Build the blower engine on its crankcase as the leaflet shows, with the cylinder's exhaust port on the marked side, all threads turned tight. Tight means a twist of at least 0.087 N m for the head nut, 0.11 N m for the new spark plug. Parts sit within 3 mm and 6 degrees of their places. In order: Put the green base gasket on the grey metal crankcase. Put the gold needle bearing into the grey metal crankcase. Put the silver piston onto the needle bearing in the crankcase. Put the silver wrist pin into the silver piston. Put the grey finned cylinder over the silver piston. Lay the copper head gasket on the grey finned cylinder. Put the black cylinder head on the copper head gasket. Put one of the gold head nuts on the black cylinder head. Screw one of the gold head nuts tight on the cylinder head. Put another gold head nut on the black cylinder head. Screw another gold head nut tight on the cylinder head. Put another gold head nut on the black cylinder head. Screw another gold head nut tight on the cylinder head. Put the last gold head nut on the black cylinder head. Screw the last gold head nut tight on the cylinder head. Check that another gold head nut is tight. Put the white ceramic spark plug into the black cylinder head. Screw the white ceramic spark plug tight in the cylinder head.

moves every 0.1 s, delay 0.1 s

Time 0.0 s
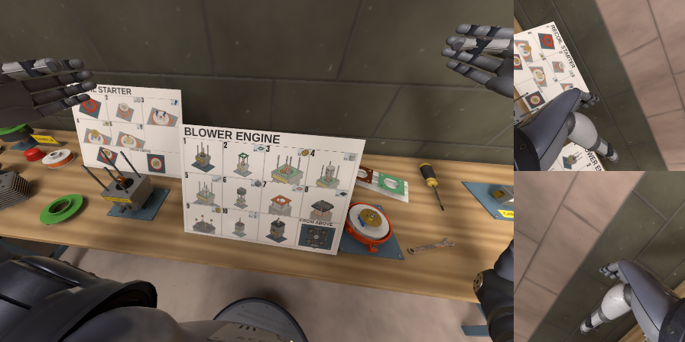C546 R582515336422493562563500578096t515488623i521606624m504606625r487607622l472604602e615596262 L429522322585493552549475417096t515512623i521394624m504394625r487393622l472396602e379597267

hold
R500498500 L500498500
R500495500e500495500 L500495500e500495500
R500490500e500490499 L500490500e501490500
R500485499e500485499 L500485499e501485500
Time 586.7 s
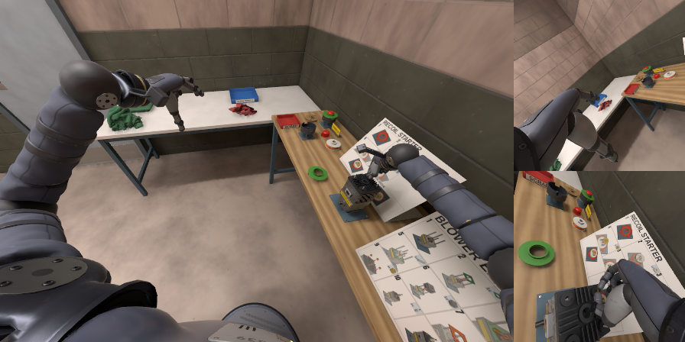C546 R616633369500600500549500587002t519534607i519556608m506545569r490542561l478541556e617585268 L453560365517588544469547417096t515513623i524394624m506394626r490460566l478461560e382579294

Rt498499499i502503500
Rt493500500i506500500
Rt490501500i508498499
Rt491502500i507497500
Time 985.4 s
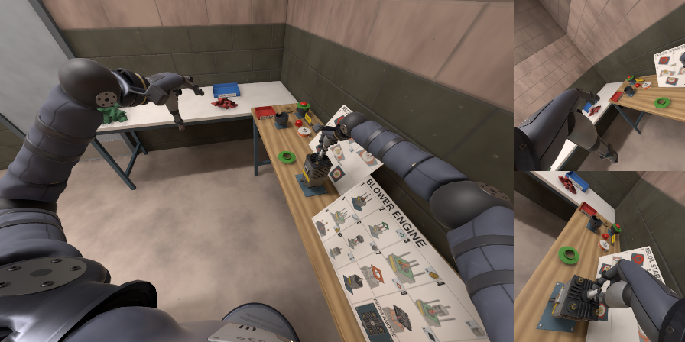C546 R571620394501600503502497600000t509540625i522555626m506545569r490542562l478541555e595569292 L453559365517588544469547417096t515513623i524394624m506394626r490460566l478461560e382579294

Rt510511496i497490496
Rt510512496i498489496
hold
hold
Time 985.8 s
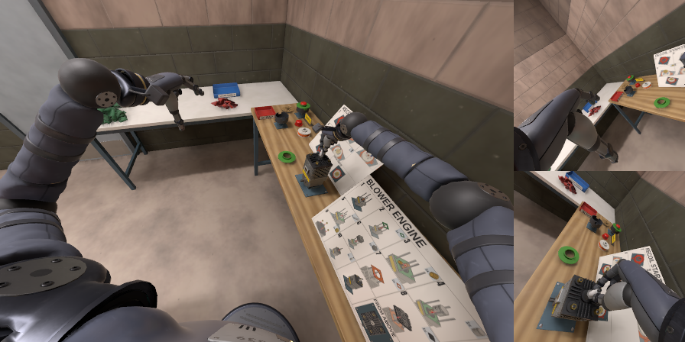C546 R571620394500600503502497600000t512538625i518557626m506545569r490542562l478541555e595569292 L453559365517588544469547417096t515513623i524394624m506394626r490460566l478461560e382579294

Rt504499500i498501500
Rt504496500i498504500
Rt504495500i498505500
Rt500497499i502503499
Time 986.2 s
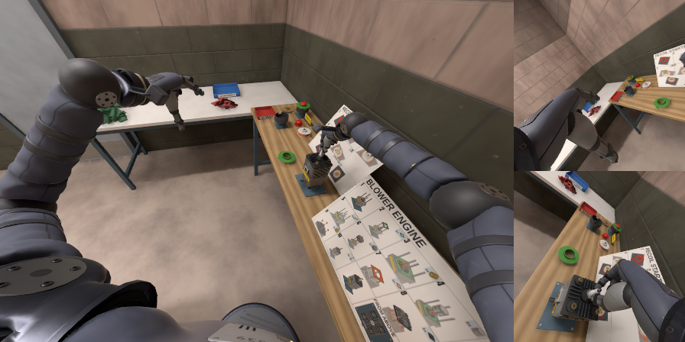C546 R571620394501600503502497600002t516536625i516560626m506545569r490542562l478541555e595569292 L453559365517588544469547417096t515513623i524394624m506394626r490460566l478461560e382579294

Rt493500500i506501500
R500500500t490503500i510498500
Rt490505500i509496500
Rt497507499i504494499
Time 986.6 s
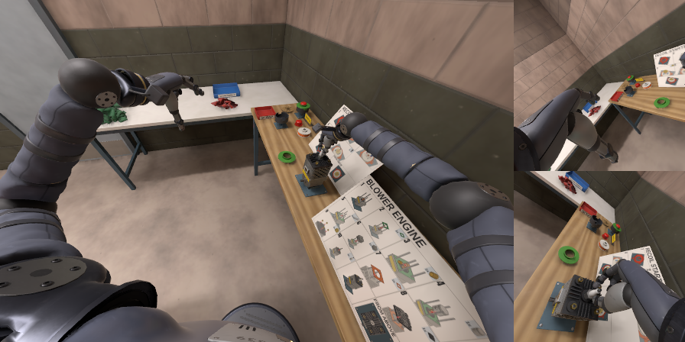C546 R571621394501600503502497600003t509535625i524561626m506545569r490542562l478541555e595569292 L453559365517588544469547417096t515513623i524394624m506394626r490460566l478461560e382579294

Rt504510499i498490498
Rt510512498i495487497
Rt511508499i495491498
hold
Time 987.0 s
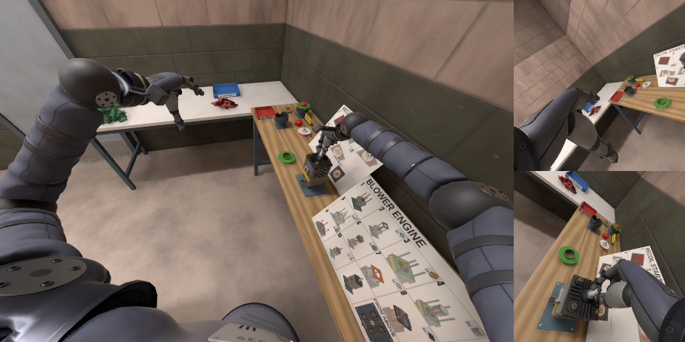C546 R571620394501600503502497600000t509541625i524554626m506545569r490542562l478541555e595569292 L453559365517588544469547417096t515513623i524394624m506394626r490460566l478461560e382579294

Rt510508498
Rt510509497i498491496
Rt510510496i497491495
Rt510511496i497490495
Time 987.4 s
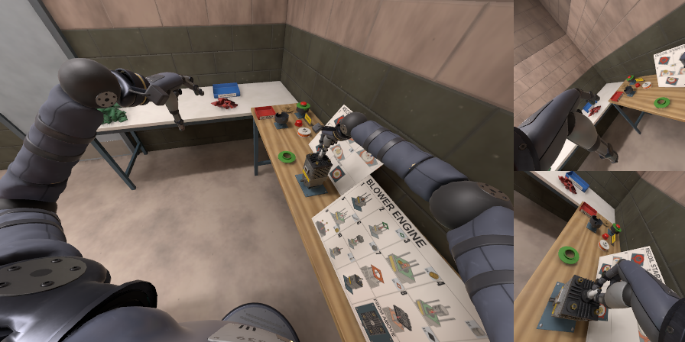C546 R571620394501600503502497600000t510540625i522555626m506545569r490542562l478541555e595569292 L453559365517588544469547417096t515513623i524394624m506394626r490460566l478461560e382579294

Rt510512496
Ri499488496
hold
Rt505500500i498501500
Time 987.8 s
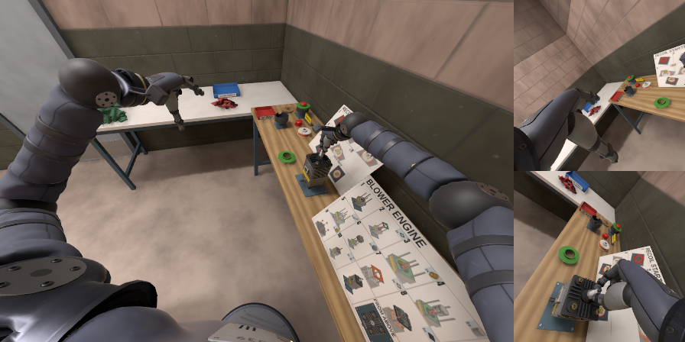C546 R571621394501600503502497600000t513538625i518557626m506545569r490542562l478541555e595569292 L453559365517588544469547417096t515513623i524394624m506394626r490460566l478461560e382579294

Rt504497500i498503500
Rt504495500i498505500
Rt501497499i501503499
Rt495499500i505502500
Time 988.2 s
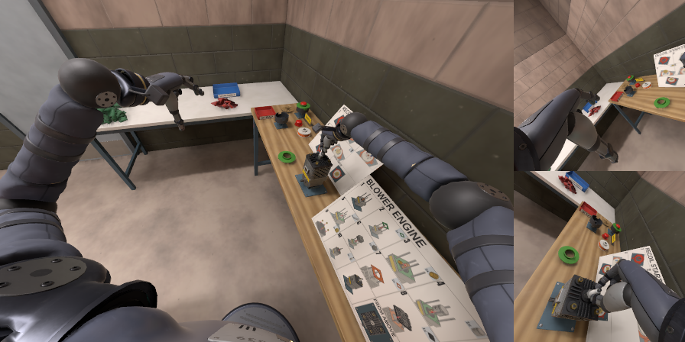C546 R571621394501600503502497600004t517535625i515561626m506545569r490542562l478541555e595569292 L453559365517588544469547417096t515513623i524394624m506394626r490460566l478461560e382579294

Rt491502500i509499500
Rt489504500i509496500
Rt494506500i506494500
Rt501508499i500492499
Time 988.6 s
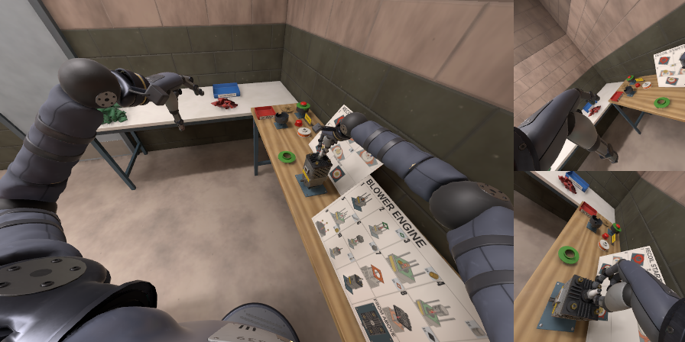C546 R571621394501600503502497600001t507536625i525559626m506545569r490542562l478541555e595569292 L453559365517588544469547417096t515513623i524394624m506394626r490460566l478461560e382579294

Rt508512498i496489497
Rt510512497i495488496
Rt510507499i496492498
Rt510507498i497492497
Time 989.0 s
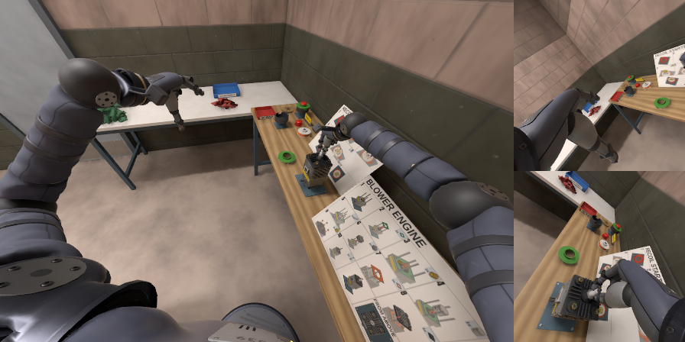C546 R571621394501600503502497600000t508542625i524554626m506545569r490542562l478541555e595569292 L453559365517588544469547417096t515513623i524394624m506394626r490460566l478461560e382579294

Rt510508498i497492497
Rt510509497i497491496
Rt511510496
Rt510511496i497490496
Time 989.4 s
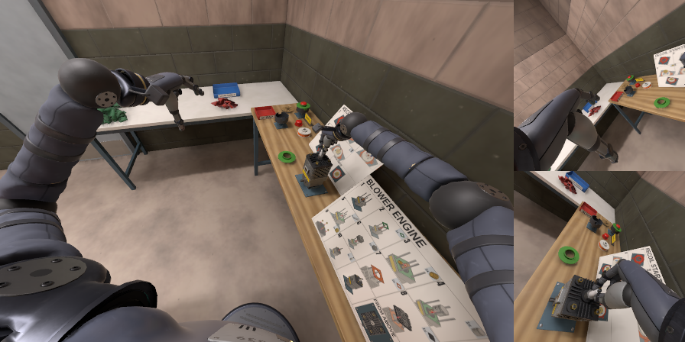C546 R571621394500600503502497600000t509540625i521555626m506545569r490542562l478541555e595569292 L453559365517588544469547417096t515513623i524394624m506394626r490460566l478461560e382579294

Rt510512496
R500500499
Ri500488495
Rt504499500i498502500
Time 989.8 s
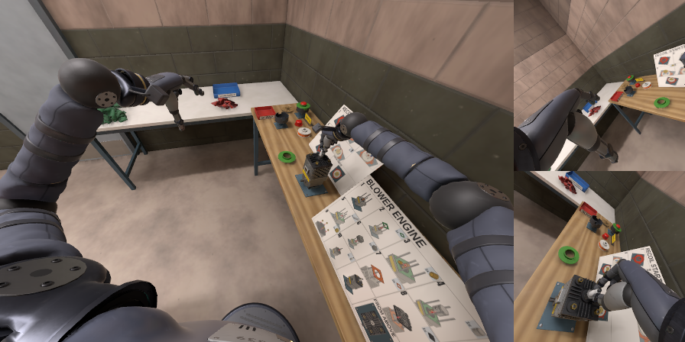C546 R571621394501600503502497600000t513538625i517557626m506545569r490542562l478541555e595569292 L453559365517588544469547417096t515513623i524394624m506394626r490460566l478461560e382579294

Rt504496500i498505500
Rt503496500
R500500500t498497500i503503500
Rt492500500i507500500
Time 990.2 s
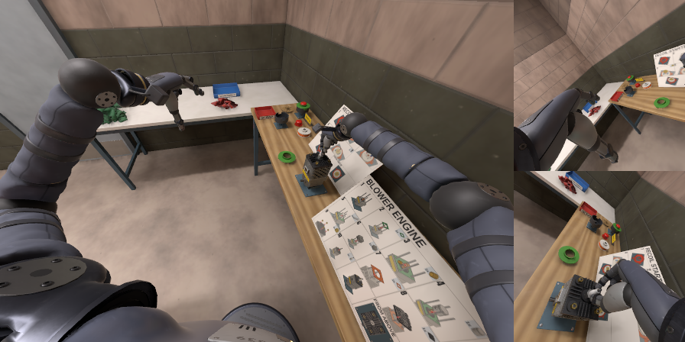C546 R571621394501600503502497600004t517534625i515561626m506545569r490542562l478541555e595569292 L453559365517588544469547417096t515513623i524394624m506394626r490460566l478461560e382579294

Rt489503500i510497500
Rt492506499i508495499
Rt499507499i503493499
Rt505510499i497490498
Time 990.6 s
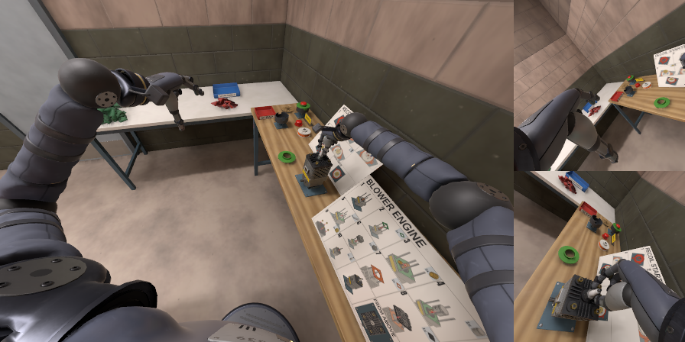C546 R571621394501600503502497600000t506538625i526558626m506545569r490542562l478541555e595569292 L453559365517588544469547417096t515513623i524394624m506394626r490460566l478461560e382579294

Rt510512498i495488497
Rt511508499i496492497
Ri497492497
Rt510508498i497492497
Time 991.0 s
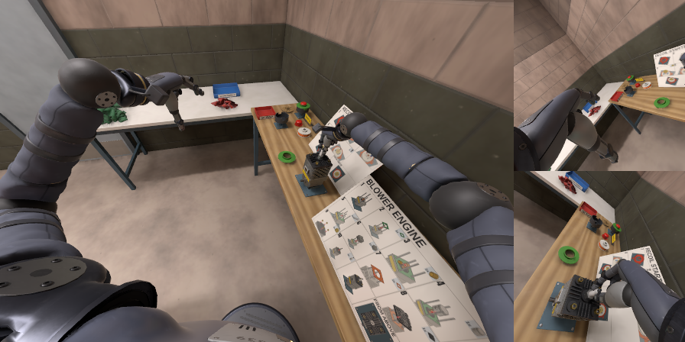C546 R571621394501600503502497600000t509541625i523555626m506545569r490542562l478541555e595569292 L453559365517588544469547417096t515513623i524394624m506394626r490460566l478461560e382579294

Rt510509497i497491496
Ri497490496
Rt510511496i497489495
hold
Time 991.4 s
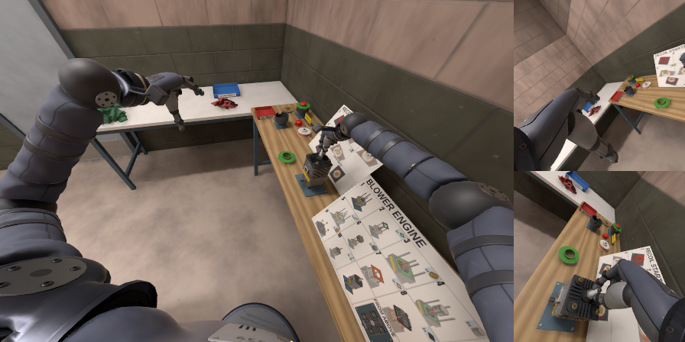C546 R571621394501600503502497600000t510539625i521556626m506545569r490542562l478541555e595569292 L453559365517588544469547417096t515513623i524394624m506394626r490460566l478461560e382579294

Rt510513495i498488495
hold
Rt505499500i498501500
Rt504497500i499504500
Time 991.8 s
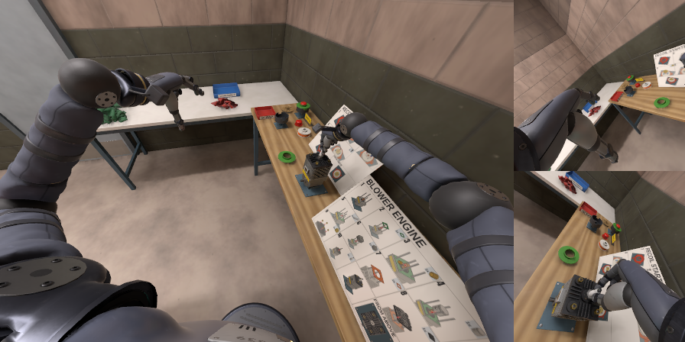C546 R571621394501600503502497600000t514538625i516557626m506545569r490542562l478541555e595569292 L453559365517588544469547417096t515513623i524394624m506394626r490460566l478461560e382579294

Rt503496500i499505500
Rt500497500i502504500
Rt494499500i506501500
Rt490502500i510498500
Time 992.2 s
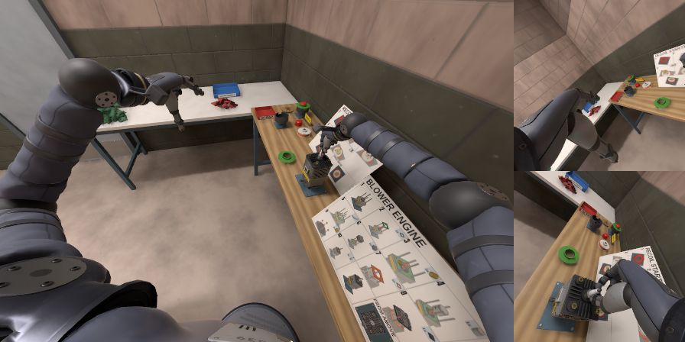C546 R571621394501600503502497600005t516534625i517562626m506545569r490542562l478541555e595569292 L453559365517588544469547417096t515513623i524394624m506394626r490460566l478461560e382579294

Rt489505500i509495500
Rt495506499i504494499
Rt503509499i499491499
Rt509512498i495488497
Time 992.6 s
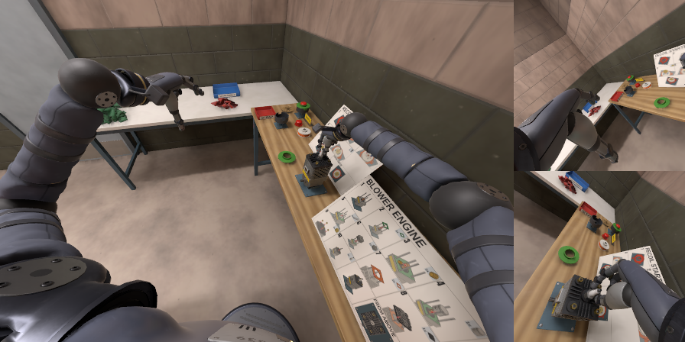C546 R571621394501600503502497600000t506539625i526557625m506545569r490542562l478541555e595569292 L453559365517588544469547417096t515513623i524394624m506394626r490460566l478461560e382579294

Rt509512498i495488497
Rt510507499i496492497
Rt510507498
Rt511508497
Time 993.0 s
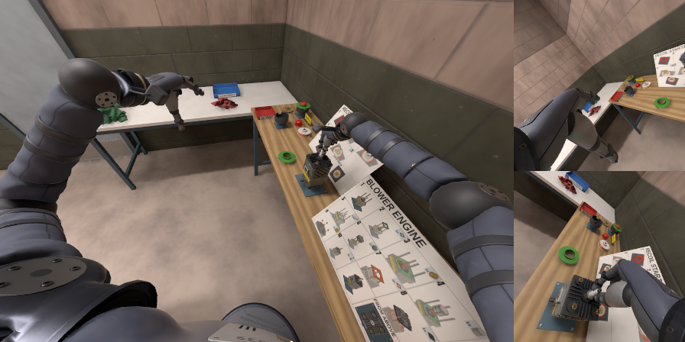C546 R571621394500600503502497600000t508541625i522555626m506545569r490542562l478541555e595569292 L453559365517588544469547417096t515513623i524394624m506394626r490460566l478461560e382579294

Rt510510497i497491496
Rt511511496
Ri497489495
hold
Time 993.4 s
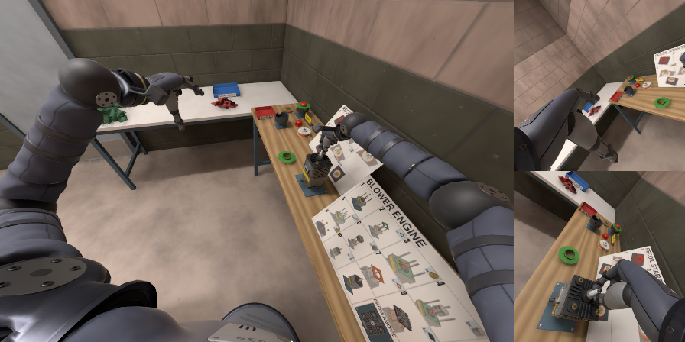C546 R571621394500600503502497600000t510539625i520556626m506545569r490542562l478541555e595569292 L453559365517588544469547417096t515513623i524394624m506394626r490460566l478461560e382579294

Ri499488495
Rt508514495
Rt504498500i498503500
Rt503495500i498505500
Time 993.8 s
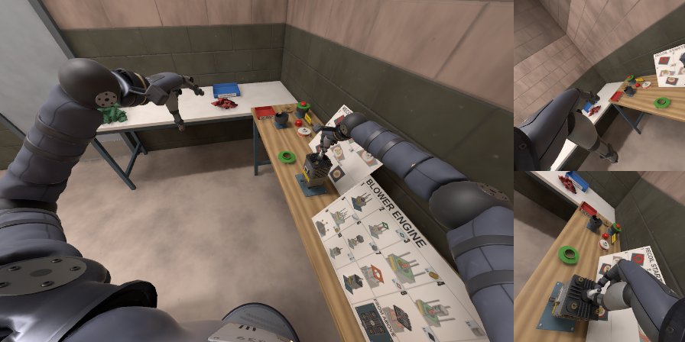C546 R571621394501600503502497600000t515538625i516557626m506545569r490542562l478541555e595569292 L453559365517588544469547417096t515513623i524394624m506394626r490460566l478461560e382579294

Rt502495500i500505500
Rt497498500i504502500
R500500500t491501500i508499500
Rt489504500i510496500
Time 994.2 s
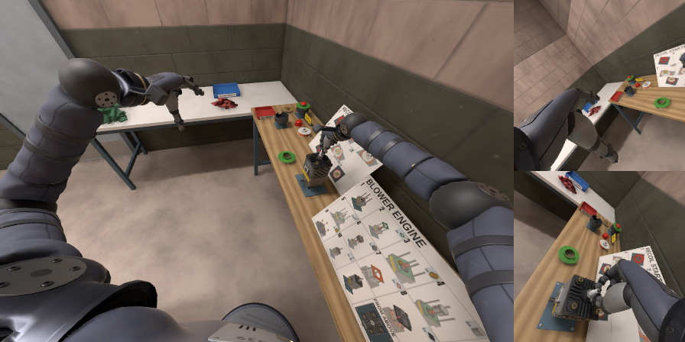C546 R571621394501600503502497600005t515534625i518562626m506545569r490542562l478541555e595569292 L453559365517588544469547417096t515513623i524394624m506394626r490460566l478461560e382579294

Rt493506500i507495500
Rt500508499i501493499
Rt507511498i496489497
Rt510512497i495487496
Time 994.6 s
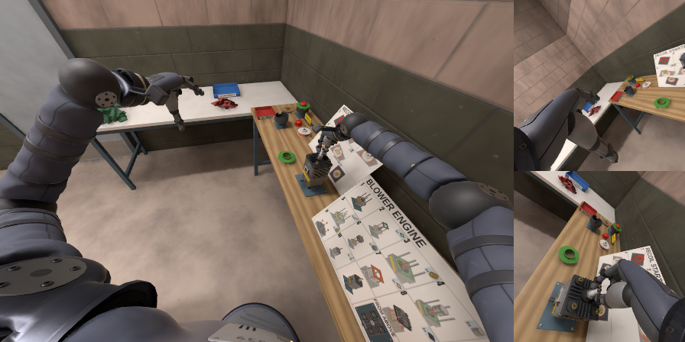C546 R571621394501600503502497600000t507540625i525555625m506545569r490542562l478541555e595569292 L453559365517588544469547417096t515513623i524394624m506394626r490460566l478461560e382579294

Rt510507499i496492498
Ri497492497
Rt510508498
Rt510509497i497491496
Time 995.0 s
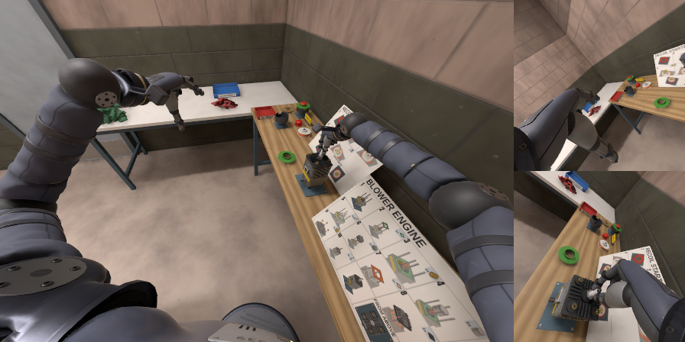C546 R571621394501600503502497600000t509540625i522555626m506545569r490542562l478541555e595569292 L453559365517588544469547417096t515513623i524394624m506394626r490460566l478461560e382579294

Rt510510496
Rt510511496i497490496
hold
Rt509513496i498488496
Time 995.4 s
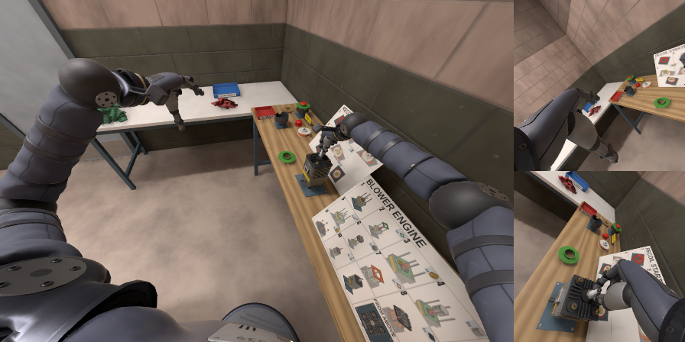C546 R571621394501600503502497600000t511539625i519556626m506545569r490542562l478541555e595569292 L453559365517588544469547417096t515513623i524394624m506394626r490460566l478461560e382579294

R500500499
Rt505499500i497502500
Rt505496500i499504500
Rt503495499i499505499
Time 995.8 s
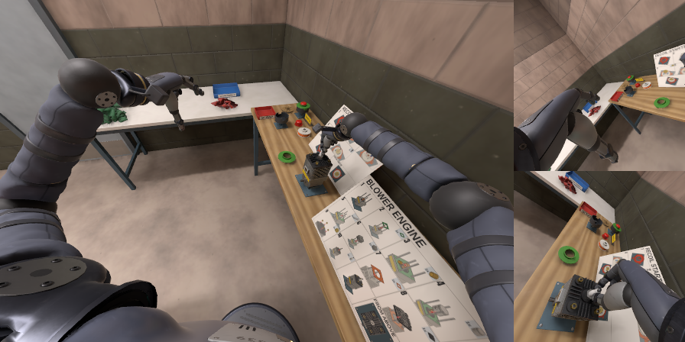C546 R571621394501600503502497600000t514537625i516558626m506545569r490542562l478541555e595569292 L453559365517588544469547417096t515513623i524394624m506394626r490460566l478461560e382579294

Rt499497499i503503499
Rt493499500i507501500
Rt490503500i510498500
Rt490505500i508496500
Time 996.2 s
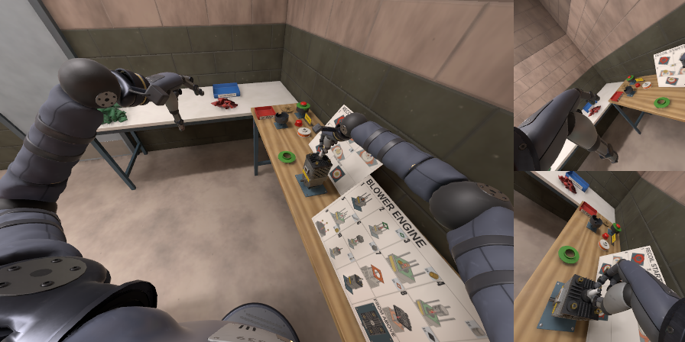C546 R571621394501600503502497600005t512534625i520562626m506545569r490542562l478541555e595569292 L453559365517588544469547417096t515513623i524394624m506394626r490460566l478461560e382579294

R500500500t496507500i503494500
Rt504510499i498490498
Rt510512498i495487497
Rt512508499i496491497
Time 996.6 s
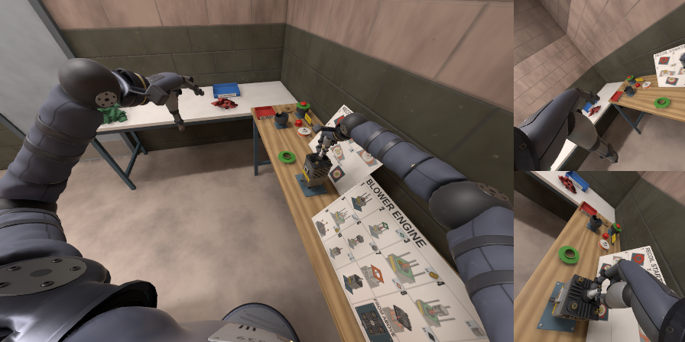C546 R571621394501600503502497600000t508541625i525555625m506545569r490542562l478541555e595569292 L453559365517588544469547417096t515513623i524394624m506394626r490460566l478461560e382579294

hold
Rt510508498i497492497
Rt510509497i497491496
Ri497490496
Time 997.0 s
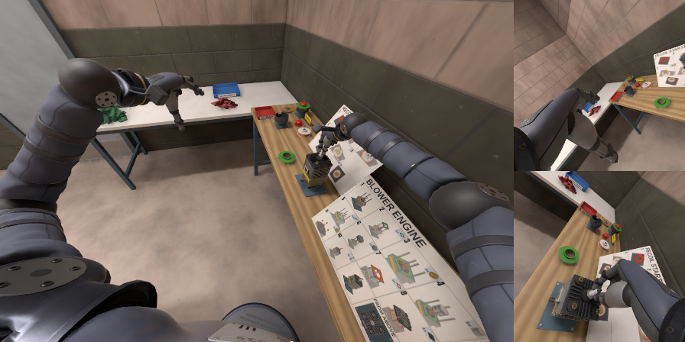C546 R571621394500600503502497600000t510540625i522555626m506545569r490542562l478541555e595569292 L453559365517588544469547417096t515513623i524394624m506394626r490460566l478461560e382579294

Rt510511496i497489495
hold
Ri498488495
hold
